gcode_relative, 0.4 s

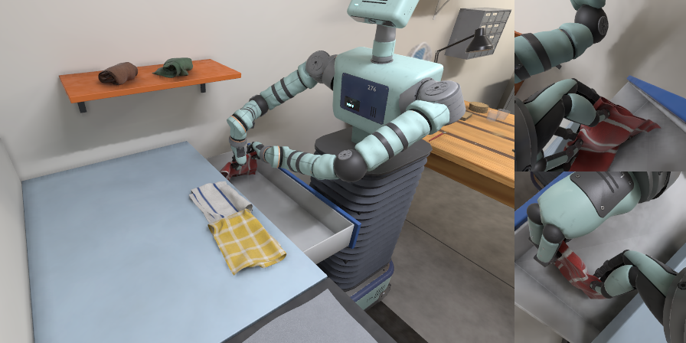R 442 -284 791, 0 -72 -69, 0 69 -72, 0, tips 14 35 103, 19 47 105, 4 47 105. L 356 -284 790, 4 -58 -82, 0 82 -58, 1, tips 14 -36 103, 18 -50 105, 3 -48 104. Base. Camera 977 623 1414, -49 -69 -53, -83 56 3

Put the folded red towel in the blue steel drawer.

T1 G91 G1 X-0.2 Y20.9 Z-12.1 A2.5 B0.1 C0.0 S0.0
T2 G91 G1 X-0.6 Y21.0 Z-12.7 A5.5 B0.1 C0.2 S0.0
